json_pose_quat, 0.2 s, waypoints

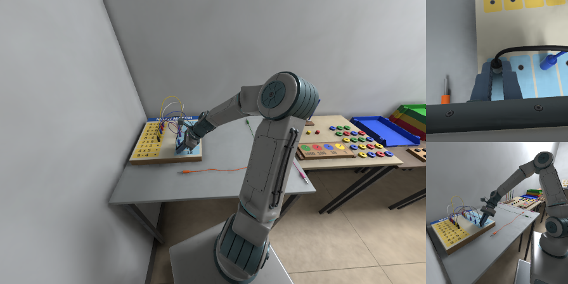R 527 77 69, 22 64 -74, 94 -33 -1, 13. Base. Head -23 43. Camera -1 117 587, 67 -29 -68, -39 -92 0
{"arm": {"position": [0.527, 0.077, 0.069], "rotation": [0.211, -0.761, -0.539, -0.291], "gripper": 0.013}, "base": [0.000, 0.000, 0.000], "head": [-0.406, 0.749]}

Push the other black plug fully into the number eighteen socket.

{"arm": {"position": [0.527, 0.077, 0.052], "rotation": [0.204, -0.764, -0.542, -0.286], "gripper": 0.000}, "base": [0.000, 0.000, 0.001], "head": [-0.402, 0.750]}
